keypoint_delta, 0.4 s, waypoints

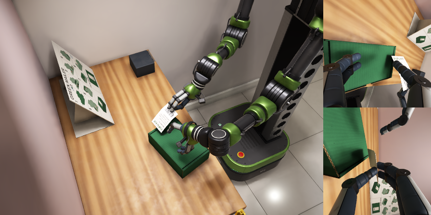R 34 991 774, -76 35 -55, -28 -94 -20, 0, tips 0 -7 145, 12 6 147, -12 6 146. L 45 1012 623, -47 85 26, -54 -50 68, 72, tips 0 45 146, 12 -44 147, -12 -44 147. Base. Camera 1158, -1 79 62, 100 1 0

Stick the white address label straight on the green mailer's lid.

R532505423511513496510514494t500509495i500492497m500491496 L500500500498498503503502497t500501500i500500500m500499500 B500500500
